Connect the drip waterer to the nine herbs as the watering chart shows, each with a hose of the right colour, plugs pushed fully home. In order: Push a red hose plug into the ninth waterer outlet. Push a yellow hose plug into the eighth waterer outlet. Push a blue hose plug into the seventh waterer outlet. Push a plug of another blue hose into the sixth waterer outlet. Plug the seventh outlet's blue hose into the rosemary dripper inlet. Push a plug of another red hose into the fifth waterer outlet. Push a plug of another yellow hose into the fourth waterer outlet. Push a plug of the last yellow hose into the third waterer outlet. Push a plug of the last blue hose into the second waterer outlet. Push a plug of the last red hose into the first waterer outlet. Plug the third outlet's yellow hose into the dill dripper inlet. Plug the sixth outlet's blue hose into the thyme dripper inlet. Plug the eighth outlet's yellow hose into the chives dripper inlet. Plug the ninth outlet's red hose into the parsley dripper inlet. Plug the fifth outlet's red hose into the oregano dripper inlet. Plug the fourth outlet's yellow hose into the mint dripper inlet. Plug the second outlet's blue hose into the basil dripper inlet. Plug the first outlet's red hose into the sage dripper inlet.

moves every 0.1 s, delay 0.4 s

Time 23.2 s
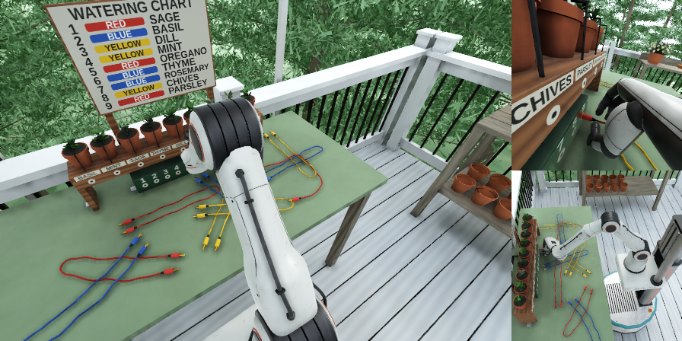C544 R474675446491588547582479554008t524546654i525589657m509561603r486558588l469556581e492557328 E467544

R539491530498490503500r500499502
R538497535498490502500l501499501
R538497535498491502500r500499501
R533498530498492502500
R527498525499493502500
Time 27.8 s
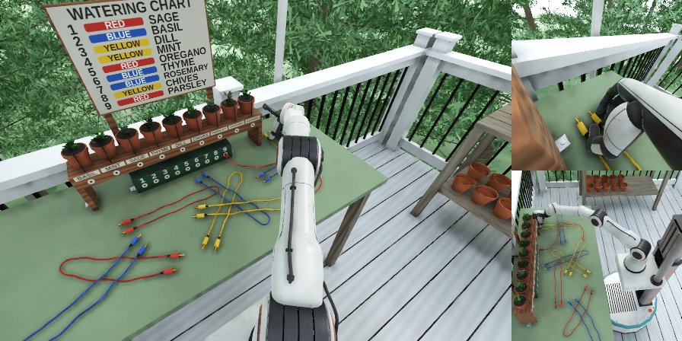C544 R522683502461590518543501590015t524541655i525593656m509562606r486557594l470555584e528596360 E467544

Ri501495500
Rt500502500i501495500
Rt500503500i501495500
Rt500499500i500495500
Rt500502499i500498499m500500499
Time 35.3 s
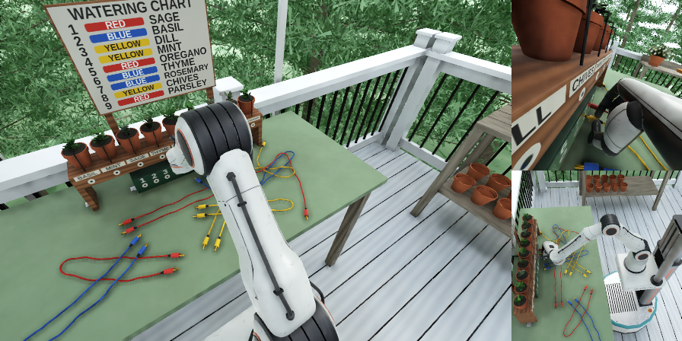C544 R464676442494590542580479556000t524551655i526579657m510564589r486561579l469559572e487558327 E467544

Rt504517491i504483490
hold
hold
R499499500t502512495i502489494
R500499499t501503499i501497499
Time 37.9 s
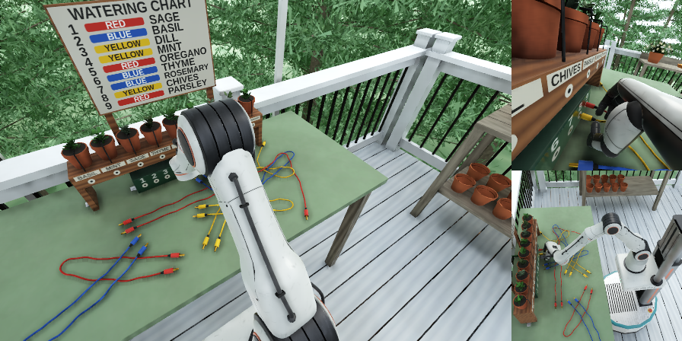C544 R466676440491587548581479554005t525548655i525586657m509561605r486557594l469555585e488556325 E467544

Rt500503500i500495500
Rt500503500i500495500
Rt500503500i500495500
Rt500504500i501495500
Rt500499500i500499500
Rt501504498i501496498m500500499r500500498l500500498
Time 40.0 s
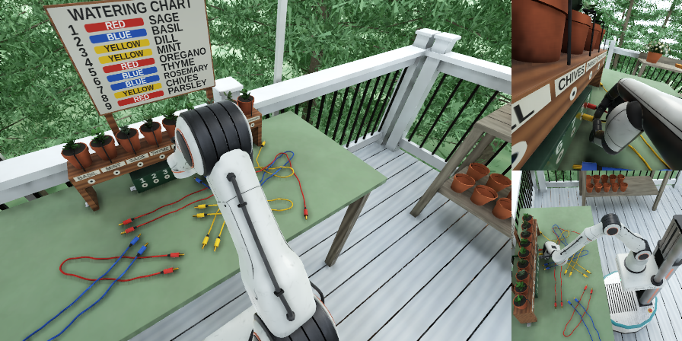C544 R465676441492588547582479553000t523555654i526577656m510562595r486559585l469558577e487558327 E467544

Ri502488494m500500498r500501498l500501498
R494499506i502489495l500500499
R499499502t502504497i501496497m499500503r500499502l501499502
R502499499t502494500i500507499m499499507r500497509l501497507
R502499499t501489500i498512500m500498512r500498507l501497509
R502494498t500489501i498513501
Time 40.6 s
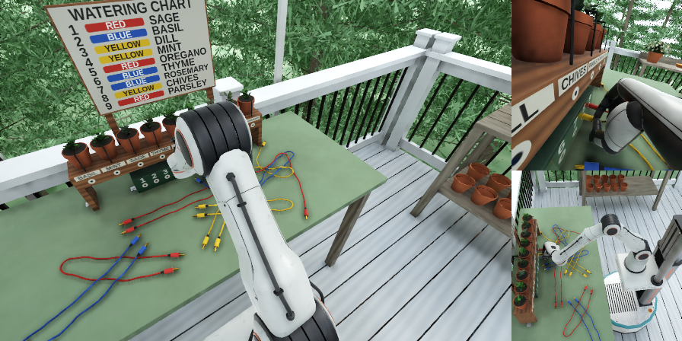C544 R464676442491587548582479553000t523555654i526576656m510564591r486561581l469559574e486558327 E467544

R502480495499500501500i499506501m500500507r500500503l501499504
R503466489498499502500t500498500
R507465480496497503500r500500503l500500502
R507471472496497505500r500500503
R495482467495497506500r500499502
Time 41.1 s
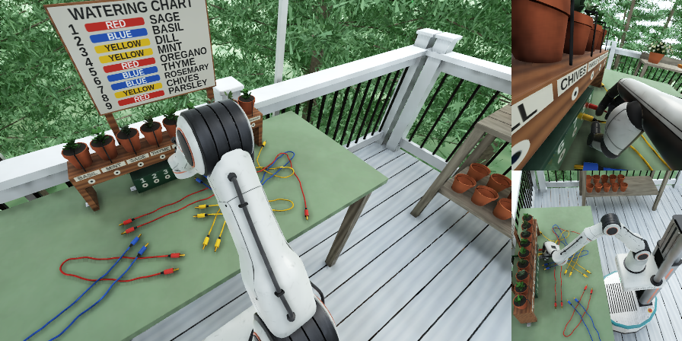C544 R465675441491587548582479554007t524546654i525588656m509561602r486558588l469556582e488557326 E467544

R482494465495496505500
R477506465495496505500
R482517470495497505500r500500501
R489530481495498504500
R495534491496498503500
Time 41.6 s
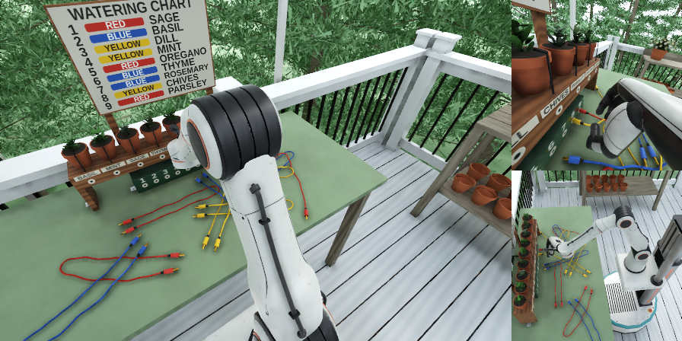C544 R466660431484589543581487557010t524544654i525589657m509562605r486558593l469555585e497544311 E467544

R498523497
hold
hold
hold
R495504510500503500500
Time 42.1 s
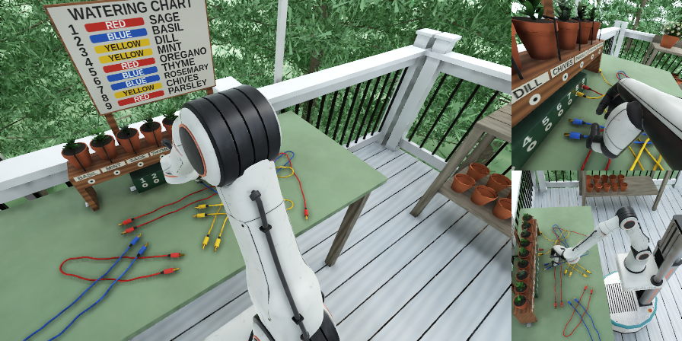C544 R457671416474590534578499563010t524544654i525589657m509562605r486557594l469555585e495544309 E467544

R490508520500506500500
R487510524500507500500
R488509522500506501500
R494509513
R499508505501501500500
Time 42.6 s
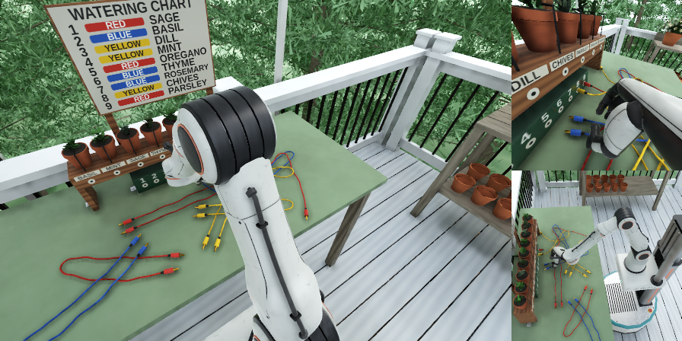C544 R456673416473590534578500563010t524544654i525589657m509562605r486557594l469555585e493546312 E467544

R501505500
R501503499
R505502501500503500500
R508501503500507500500
R510501504500508500500
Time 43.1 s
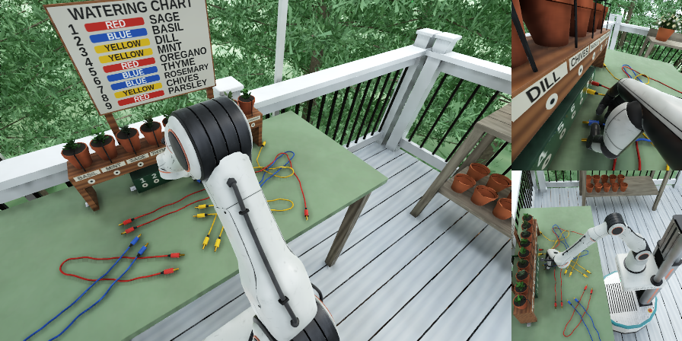C544 R451679426477590536584500555010t524544654i525589657m509562605r486557594l469555585e487553320 E467544

R510502504500507500500
R511502503500506500500
R511502502500506500500t500501500
R507503501
R502505500
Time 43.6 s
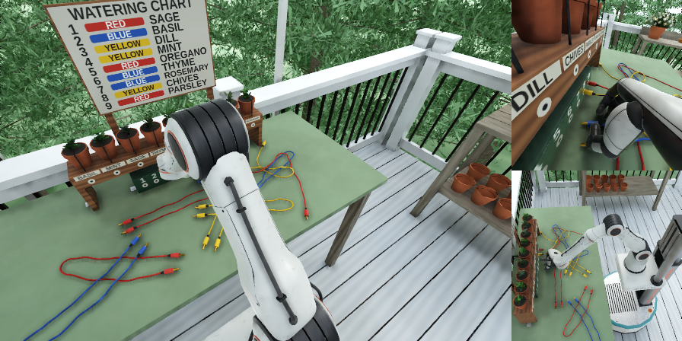C544 R454681428480590538588500548010t524544654i525589657m509562605r486557594l469555585e486555322 E467544

hold
hold
R500504500498500497500
R500504500496500496500
R501505499497500497500t498500501
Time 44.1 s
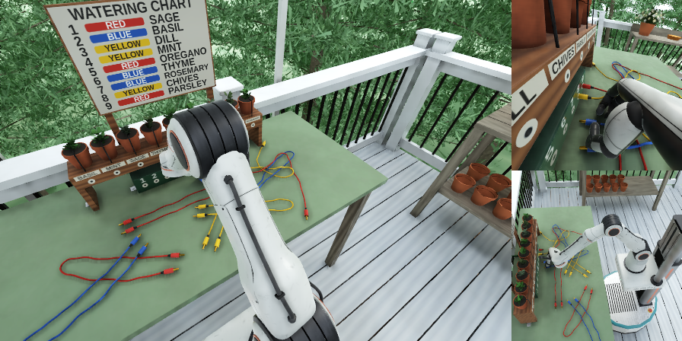C544 R457682430482590539591501541010t525544654i525589657m509562605r486557594l469555585e486556324 E467544

R501505499
hold
Rt498500500
hold
hold
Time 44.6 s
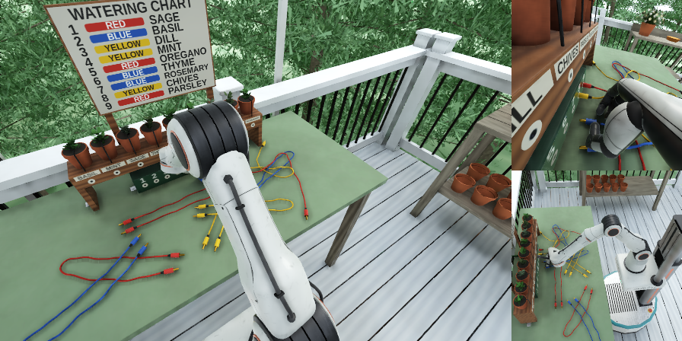C544 R457682429483592535591501541010t525545654i525589657m509562605r486557594l469555585e486557325 E467544

Rt499505500i501495500
Ri500495500
Ri500495500
Rt498503500i500495500
Ri501495500
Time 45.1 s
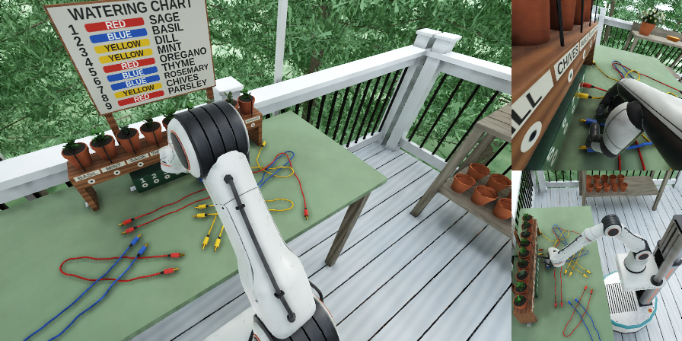C544 R457682429483592535591502541010t525544655i525589657m509562605r486557594l469555585e486557325 E467544

Rt498503500i501494500
Rt498503500i501494500
Rt498500499i500499499r500500499
Rt498502498i500498498m500500497r500500497l501500497
Rt498503498m500499495r500500496l501501496
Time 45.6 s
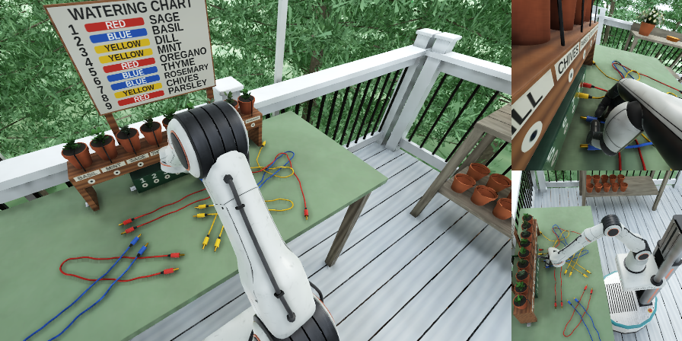C544 R457682430483592535591501540000t526551655i526582657m509562605r486557594l469555585e485557325 E467544

Rt499504498i501496498m500500495r500500496
Rt499504499m500500495r500500496l501501496
Rm500500496r500500496
Ri500496498m500500496r500501496l500501497
Rm500500496r500501496l500501497
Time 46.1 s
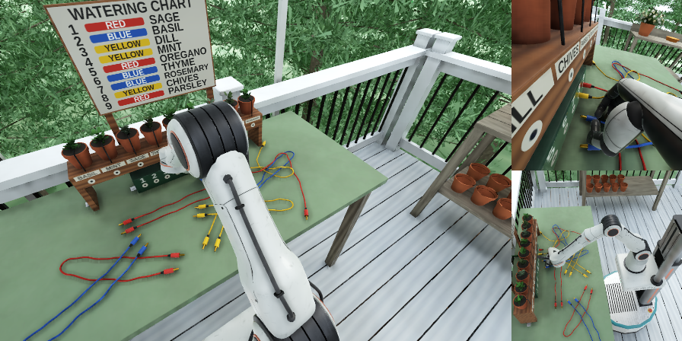C544 R457682429484592535592501540000t526551654i526580657m509562602r486557591l470556582e485557325 E467544

Rt499502499i500498499m500500499r500500499l500500499
Rt500500499i501500500m500500502r500499502l500499502
Rt500499500i500501500m500500503
Rt500498500i500502500l501500501
Rt500497501i500502500
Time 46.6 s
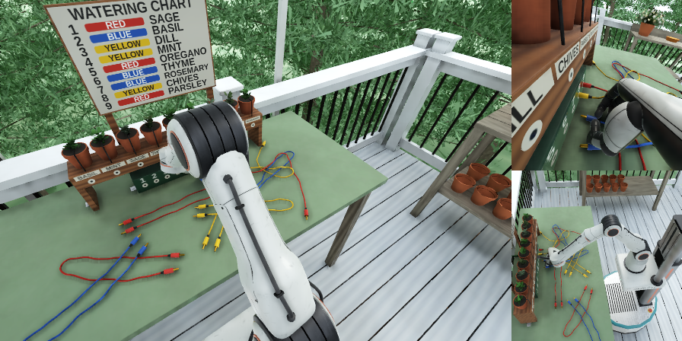C544 R457682429484592535592501540000t527551655i526579657m509562595r486558585l470558577e485557325 E467544

Rt499496501i500503500
Rt498490502i499507500m500500503r500500503l500500502
Rt497489502m500500505l500498503
Rt496490501i499504500m500500506r500500503l500498504
Rr499500503l500500502
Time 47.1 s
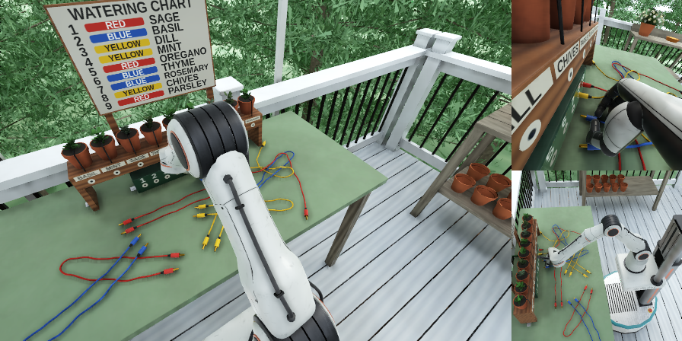C544 R458682429484592535591501540000t528551654i526582657m509562597r487557587l470557578e485557325 E467544

Rt496496500m499500503r499500503l500500502
Rt497498500l500500502
Rt497499500r500501502
Rt498501500l501500501
R500502499r500500501
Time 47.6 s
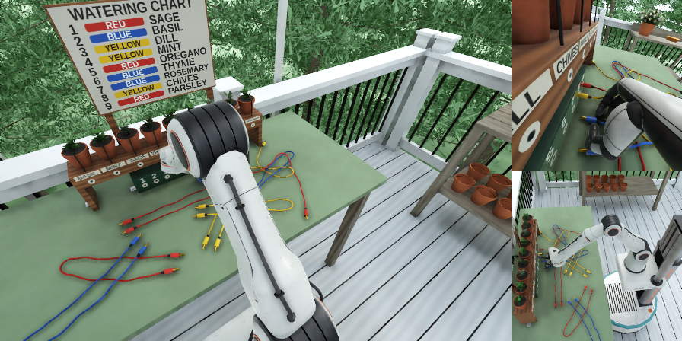C544 R458682429483592535591501541013t526541655i525589657m509561604r486557591l470555582e485557325 E467544

R500498499t498502500
R499497500t498503500
R498497503
R499501504
R500506502t501501500
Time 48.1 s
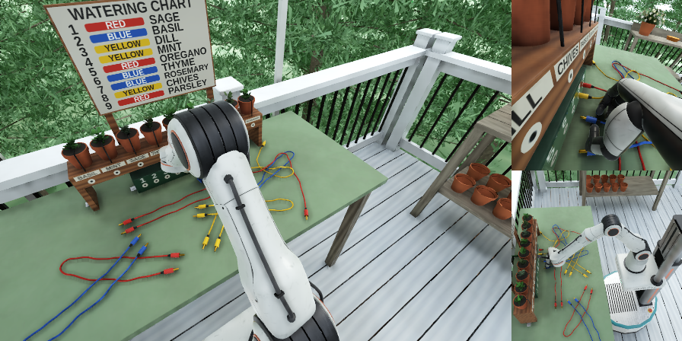C544 R458682429483592535591502540014t524540655i525589657m508561605r486557594l470555585e486557325 E467544

R500506501t502502500
R500503500500499500500
hold
hold
Ri499500500
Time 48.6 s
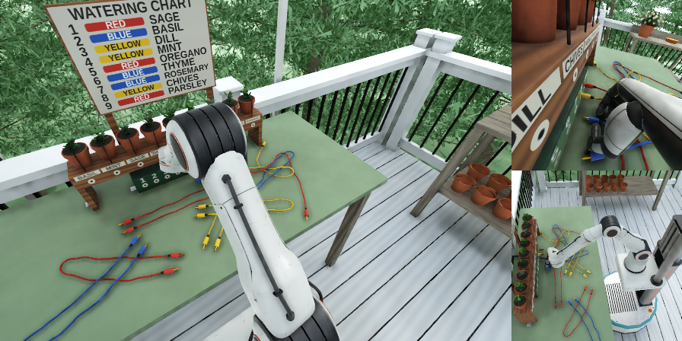C544 R457683431485592535591500540011t523543654i525589657m508561605r486557594l470555585e485558326 E467544

Rt500504500i500495500
hold
Rt500504500
Rt500503500i501495500
hold
Rt500503500i501495500
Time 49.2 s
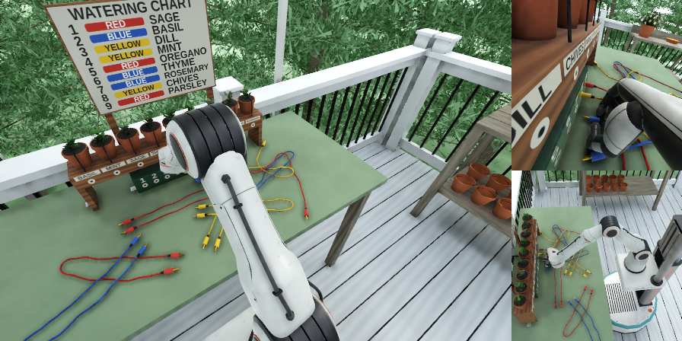C544 R457683431484592535591500541008t524545654i525588656m508561605r486557594l470555585e484558326 E467544

Ri500495500
Rt500499500i500499500
Rt500502499i500497498m500501499r500500498l500500499
Rt500503499i500496498m501500495r500500496l501500496
Rr500500496
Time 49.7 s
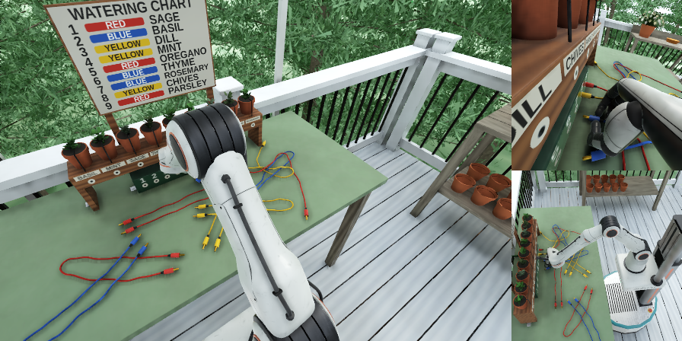C544 R457683431484592535591500541001t525550654i526583657m508561605r486557594l470555585e484558326 E467544

Rt500503499m500500495r500500496l501501496
Rm500500495r500500496l501501496
Rm500500496r500501496
Rm500500496r500501496l500501497
R501497499t500507497i501493496m500501497
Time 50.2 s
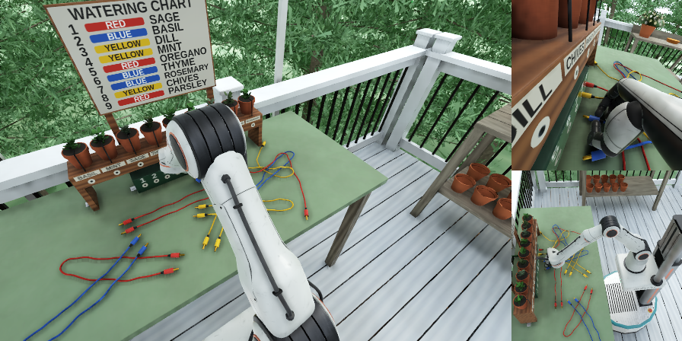C544 R457683431484592535591500541000t525550654i526580656m509561601r486557590l470555581e484558326 E467544

R501493499t501513494i502487493r499502498l500501498
R501488500t501513495i502488494m500501497r499501497l500501498
R501486500t501508497i502492497m500501497r500501497l500501497
R502481498501499499500i501493497m500501497r500501497
R503474496502497496500t501507497m500501498r500502498l500501498
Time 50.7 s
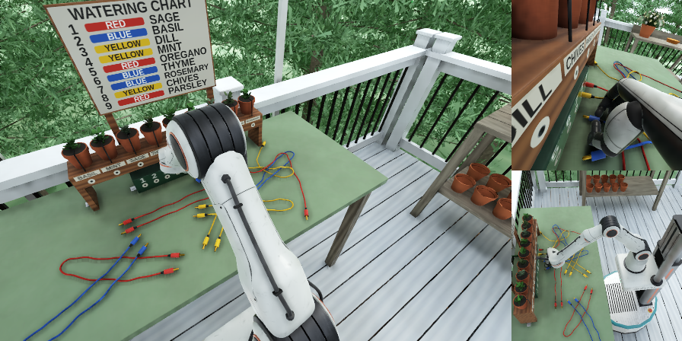C544 R457683431484592535591500541000t525551654i526580656m509562594r486557584l470557576e485558326 E467544

R507476490504494493500t501508497i501492496
R513488483506492490500t501510496i502490495r499502499
R510504488506492491500t501511495i502489494
R498517504505493493500t502513494i503487493
R493519511504495495500t502515493i503486492
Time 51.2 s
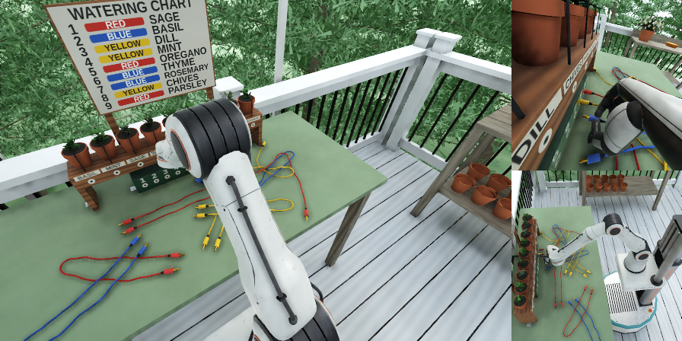C544 R457674430486592536590497543000t525551654i526580656m509564590r486559580l469559573e487554321 E467544

R496510506t502517492i503484491
R499501501501500499500
Rt501516493
R501499499t501511495i502489495m500500499r500501499
Rt500508497i501492497r500501498l500501499
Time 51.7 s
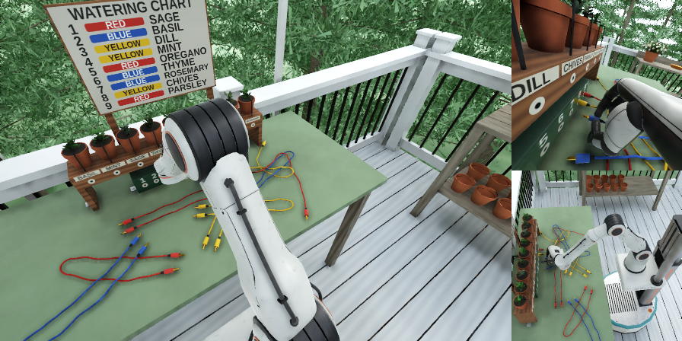C544 R460676429494590543582480554000t525552654i527579656m509564589r485561580l469559572e485554321 E467544

R500500501500501500500r500501499
R497501506500504500500l501500500
R495502510500505500500t501508496i502491495
R494501511
R495499509500501500500t501511495i502489494
